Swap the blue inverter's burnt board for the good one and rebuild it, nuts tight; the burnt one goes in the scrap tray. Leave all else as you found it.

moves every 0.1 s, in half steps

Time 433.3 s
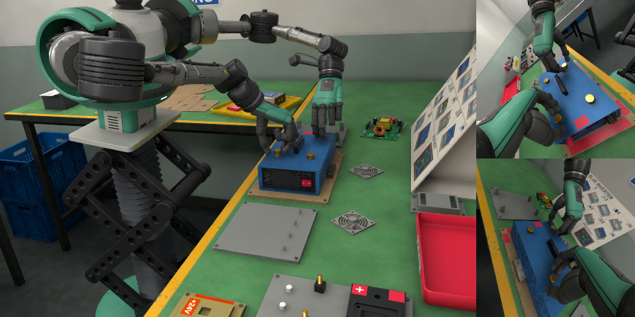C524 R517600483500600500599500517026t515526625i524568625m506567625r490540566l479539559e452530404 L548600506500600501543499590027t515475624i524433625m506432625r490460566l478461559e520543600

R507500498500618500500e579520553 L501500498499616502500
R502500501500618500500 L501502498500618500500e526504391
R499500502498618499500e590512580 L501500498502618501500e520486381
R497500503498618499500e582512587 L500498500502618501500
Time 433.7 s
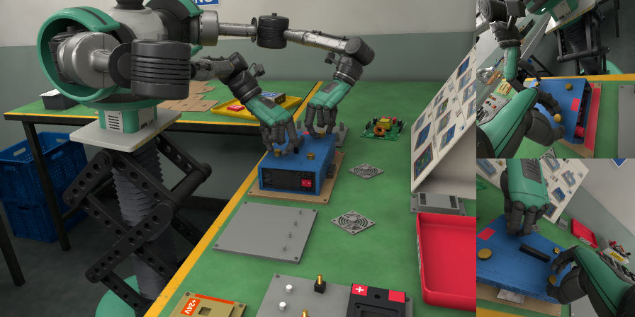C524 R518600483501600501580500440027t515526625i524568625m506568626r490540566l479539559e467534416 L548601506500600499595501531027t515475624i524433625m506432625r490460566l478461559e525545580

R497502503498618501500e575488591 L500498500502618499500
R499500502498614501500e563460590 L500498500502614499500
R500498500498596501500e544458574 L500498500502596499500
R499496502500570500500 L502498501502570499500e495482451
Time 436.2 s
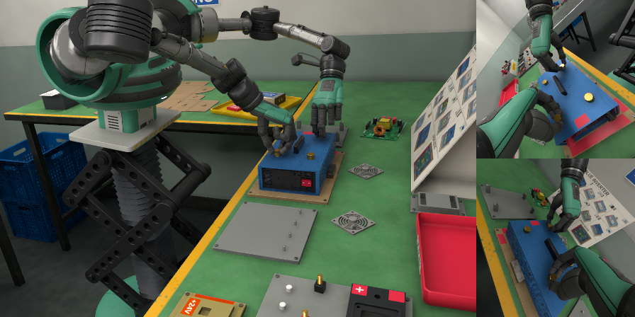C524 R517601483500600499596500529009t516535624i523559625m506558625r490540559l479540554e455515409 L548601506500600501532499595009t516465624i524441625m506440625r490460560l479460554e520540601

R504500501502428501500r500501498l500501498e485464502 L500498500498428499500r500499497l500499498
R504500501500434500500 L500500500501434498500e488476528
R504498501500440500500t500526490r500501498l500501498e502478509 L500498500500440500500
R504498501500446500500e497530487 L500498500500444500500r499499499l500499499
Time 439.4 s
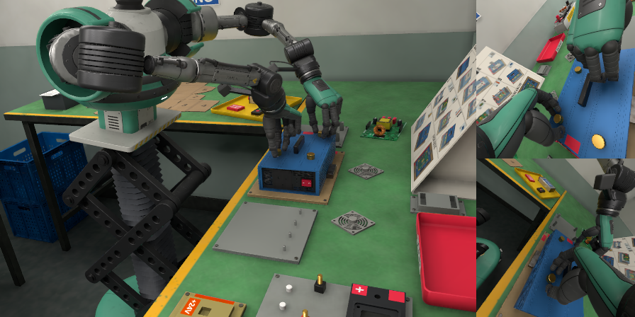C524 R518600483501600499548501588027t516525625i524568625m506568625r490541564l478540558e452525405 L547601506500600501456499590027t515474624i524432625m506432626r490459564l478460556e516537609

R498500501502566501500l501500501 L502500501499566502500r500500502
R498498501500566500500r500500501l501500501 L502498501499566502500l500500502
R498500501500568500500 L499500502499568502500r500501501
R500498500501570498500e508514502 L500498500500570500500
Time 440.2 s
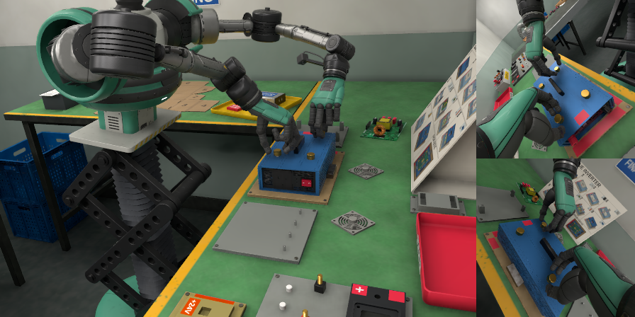C524 R518600483500600500600500497027t516525625i524568625m506568625r490541566l479540559e458523410 L548600506500600500560500580027t515474624i524432625m506432626r490460566l479461559e522542594

R499502502499618498500 L500502500501618502500
R499500502498618499500e582522580 L501500498502618501500e514494379
R498500501499620502500 L501500498502618499500
R498500501499620502500e562514583 L501498498502618499500
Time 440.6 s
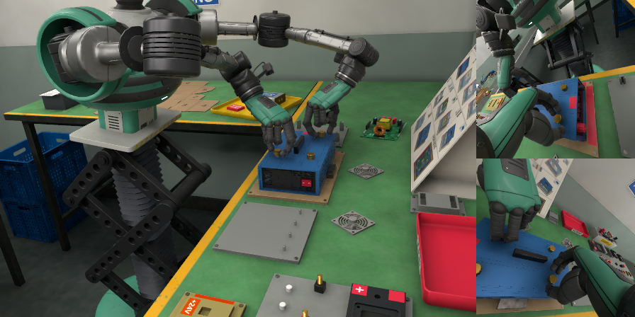C524 R518600483501600500566500425027t516525625i524568625m506568625r490541566l479540559e474528424 L548600506500600499599501511027t515474624i524432625m506432626r490460566l479461560e526542571

R497500503499606502500e549484580 L500500500502606499500
R499498502498584501500 L500498500502584499500
R499496502499554502500e518498534 L501498502502554499500
R498500501499526502500 L500500500502526499500
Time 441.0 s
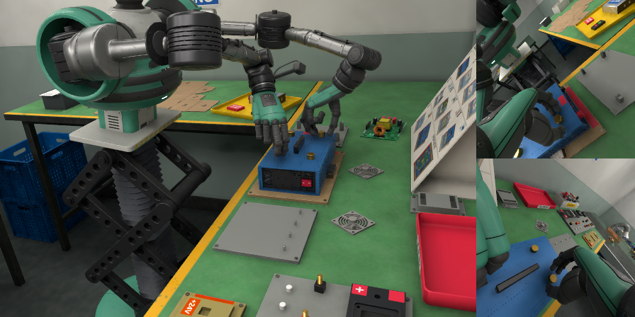C524 R518600483500600500512499401027t516525625i524568625m506568625r490541566l479540559e481527436 L548601506499600499588500453027t515474624i524432625m506432626r490460566l479461560e525541559

hold
R500500500500500500500
hold
Rt499504500i500498500m500497500 Lt500497500i500502500m500503500
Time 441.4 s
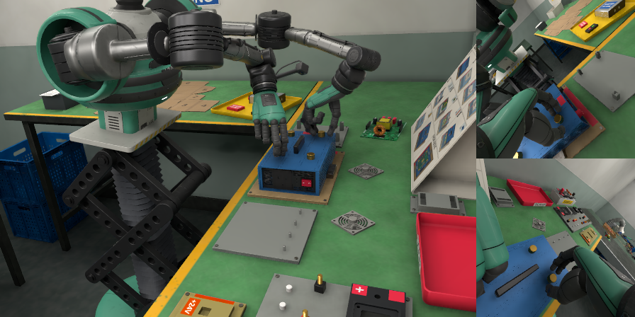C524 R518600483500600499509499400027t516525625i524568625m506568626r490541566l479540559e481527436 L548601506500600500587500450027t515474624i524432625m506432626r490460566l479461560e525541558

Rt499506500i500495500m500495500 Lt500495500i500504500m500506500
R498500499500498500500t500506500m500494500 L500502500500498500500t500495500
R498500499500496500500t500505500i500495500m500494500 L499502502500496500500t500496500i500504500m500506500
R500500500500492500500t500505500i500495500m500494500 L498500501500492500500t500496500i500504500m500506500
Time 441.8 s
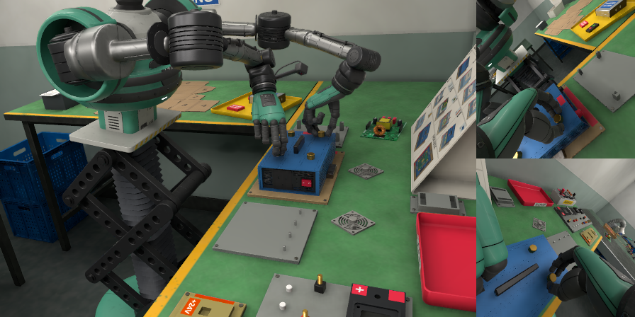C524 R518601483500600499511499401015t515532625i524563625m506562626r490541566l479540559e481527436 L548601506500600500587500451016t515469624i524436625m506438626r490460566l479461560e525541558

R500498500500480500500t500501500i500495500m500494500 L499498502500480500500t500496500i500504500m500501499
R500500500500462500500t500500499i500495500m500500499 L500500500500462500500t500501500i499504500e503500519
R500500500500430500500t500508498i500498499m500496498 L502500501501430498500i499505500m500499499
R499500502500402500500t501519494i499494497m500492496r500500498l500500498e465464453 L500500500499402498500t501493498i499502499m500505499
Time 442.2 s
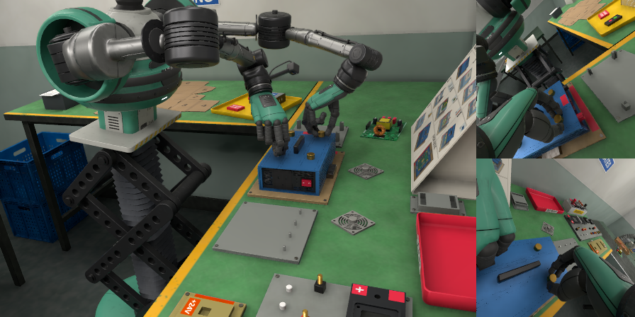C524 R518601483500600500537499407013t515532625i524559626m506560626r490541566l479540559e479525432 L548601506500600501597500476015t515469625i524440626m506438625r490460566l479461560e525541563

R500498500500388500500t503527490i498491496m499487494r500500497 L499500502498386499500t502484495i499506497m499509497r500500498l500500498
R500498500500384500500t503527489i498489496m499486494r500500497l501500497e437466427 L499498502498382499500t503477492i498510496m499512495r500500497l500500497e496504613
R501498498500384500500r500500497 L500500500498382499500t503475490i498511496m499514494r500500497l501500497
R502498499500382500500r500500497l501501498e421478427 L500498500498382499500r500500497l501499497
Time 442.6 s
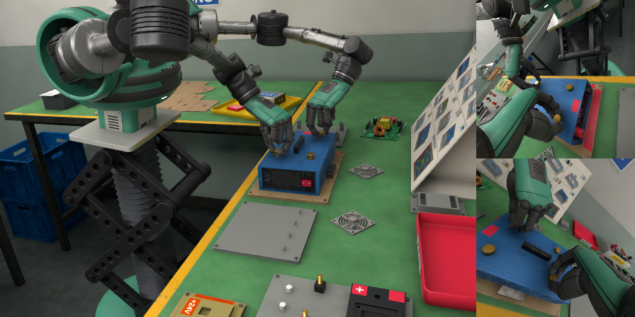C524 R517601483500600499592500461009t515534624i524558625m506559626r490541562l479540556e467518419 L548601506500600501585499553009t515465624i524441625m506440625r490460564l479461557e525543583

R502498499499384502500l500500498 L500498500498382499500t502476490r500500497
R502498501499386502500r500500497l500500498e432480452 L499498502498386499500m500512494r500500497l500500498e472480596
R502500501502404501500 L500498500496404499500r500500497l500500498
R502500501502422501500r500501497l500501498e478464498 L500498500496424499500
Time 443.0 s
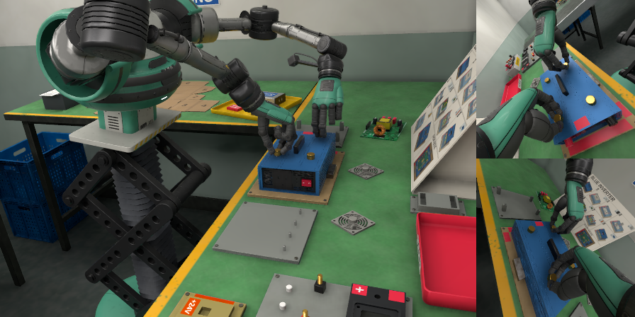C524 R517601483500600499593501536009t515534624i524558625m506559626r490540559l479540554e454515409 L548601506500600501525499597009t515465624i524441625m506440625r491460560l479461554e519540602

R502500501502434501500e498442522 L500498500498434499500r500499497l500499498
R502498501502440501500e505440528 L500498500500438500500
R504498501502446501500r500501499l500501499e504484509 L500500500500444500500
R504498501500452500500e497540481 L500500500500450500500t502477491m499513494r499499499l500499499
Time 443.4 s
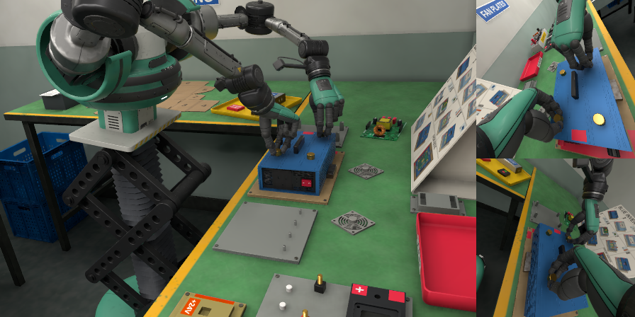C524 R517600483500600499571501571009t515534624i524557625m506558626r490542557l478541552e454506412 L547600506500600500483500598009t515465624i524441625m506440625r491460557l479460552e517536608

R503498503500452500500e492578462 L500500500500452500500
R503498503500452500500t502526489m500488494r500501499e493588465 L500498500500454500500e496512507
R503498503500444500500e498594477 L500500500500446500500r500498499e497534503
R501498502500422500500e515600492 L500502500500424500500e500550492
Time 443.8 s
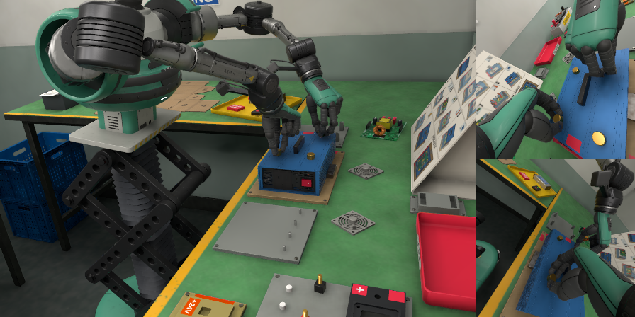C524 R518600483500600499543501590009t516534624i524557625m506558626r490543556l478542551e453522406 L547601506500600500451499587009t514464624i524441625m505440625r490458557l478459551e516538609

R502496501499402502500 L500498500501402498500
R501496502501388502500 L501498498499388498500
R501496502501388502500 L502498499499388498500
R499498504502406501500e559520549 L502498501501408498500
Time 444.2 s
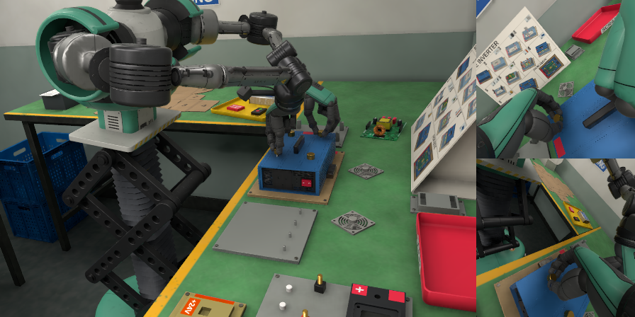C524 R518600483501600500473500596009t515535624i525558625m507559626r490543556l478542551e463535412 L547600506500600499406500534009t514464624i524441625m505440625r490457556l478459551e519545601

R498498501500432500500 L502498501502434499500
R498498499498464501500 L501498502502464499500
Lm500514493
L498500501500498500500
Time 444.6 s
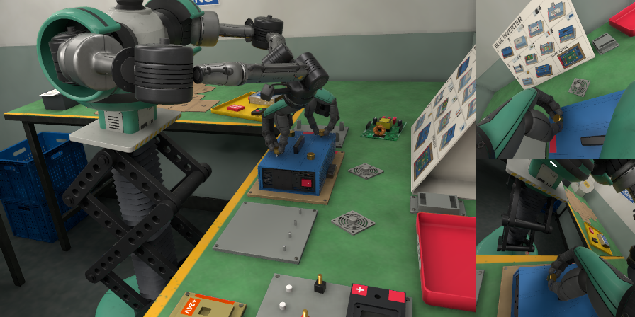C524 R518599483500600500445500583009t514535624i525558625m507559626r490543556l478542551e469536417 L548600506500600500400500503009t514464624i524441625m505440625r490457556l478459551e522547593

R498500499500500500500 L498500499
R500500500 Le502490501
hold
hold
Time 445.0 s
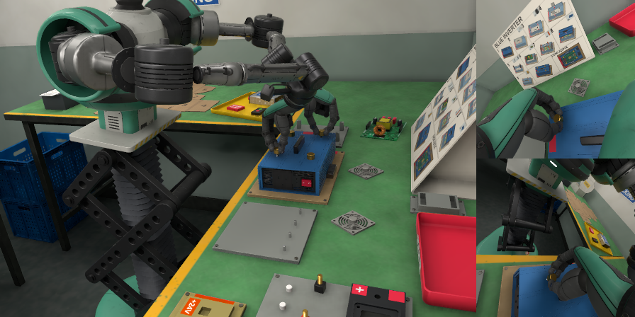C524 R518600483500600500445500583009t514535624i525558625m507559626r490543556l478542551e469536417 L548600506500600500400500503009t514464624i524441625m506440625r490457556l478459551e522546593

R498496501500502500500t504525490m499486493 L500498500
R498484501500508500500 L500488500500510500500
R497470495500516500500 L499478502500520500500
R488468468500524500500 L500476515500530500500
